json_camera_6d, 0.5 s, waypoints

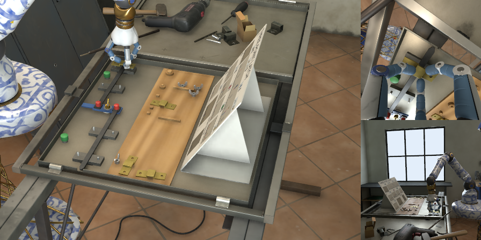R -190 -193 2050, -7 78 62, 96 21 -16, 24, tips 0 -20 132, 17 9 132, -18 10 132. Base. Camera 2024, 1 -80 -61
{"arm": {"position": [-0.190, -0.193, 2.050], "rotation": [0.259, -0.585, 0.769, 0.964, 0.211, -0.165], "gripper": 0.024, "thumb": [0.000, -0.020, 0.132], "index": [0.017, 0.009, 0.132], "middle": [-0.018, 0.010, 0.132]}, "base": [0.000, 0.000, 0.000]}

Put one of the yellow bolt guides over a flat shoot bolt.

{"arm": {"position": [-0.190, -0.185, 2.056], "rotation": [0.260, -0.584, 0.769, 0.963, 0.211, -0.166], "gripper": 0.009, "thumb": [0.000, -0.016, 0.130], "index": [0.015, 0.007, 0.130], "middle": [-0.015, 0.008, 0.130]}, "base": [0.000, 0.000, 0.000]}
